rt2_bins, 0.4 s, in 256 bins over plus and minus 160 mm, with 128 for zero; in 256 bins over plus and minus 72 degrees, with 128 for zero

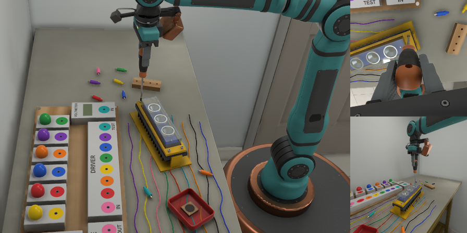R 642 -17 227, 0 0 -100, 16 -99 0, 32. Camera 772 1084 971, -17 -74 -65, -99 13 10

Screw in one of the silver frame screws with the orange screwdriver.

0 128 128 134 128 128 162 202
